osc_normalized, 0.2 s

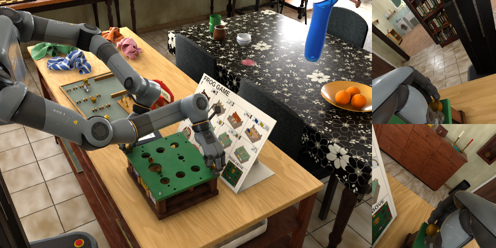R 686 -244 132, -1 1 -100, 20 -98 -1, 20, tips 16 28 123, 25 63 124, 6 65 124, -14 43 56. L 429 -52 132, 0 -1 -100, 80 60 0, 20, tips 16 -28 124, 25 -65 125, 6 -65 125, -14 -43 56. Base. Camera 326 -1125 983, 23 78 -58, 96 -29 -1

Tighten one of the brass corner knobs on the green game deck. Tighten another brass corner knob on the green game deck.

[-0.006, 0.000, 0.001, 0.006, 0.007, 0.141, 0.54, -0.001, -0.011, 0.002, 0.000, 0.007, 0.000, 0.000, 0.007, 0.000, 0.000, 0.000, 0.000, -0.001, -0.002, -0.001, 0.000, 0.001, 0.141, 0.52, 0.004, 0.012, 0.003, 0.000, -0.016, 0.001, 0.000, -0.008, 0.002, 0.000, 0.000, 0.000, 0.000, 0.000, 0.000]
